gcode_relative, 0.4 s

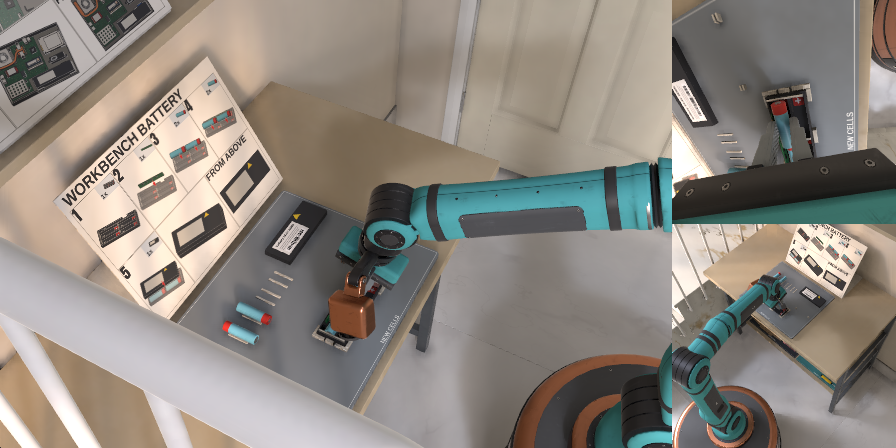R 645 110 868, 25 -2 -97, -96 6 -26, 17. Camera 351 826 1940, 28 -59 -76, -91 -42 0

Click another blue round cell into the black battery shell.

G91 G1 X1.7 Y1.2 Z-5.2 A0.0 B0.0 C0.0 S0.0
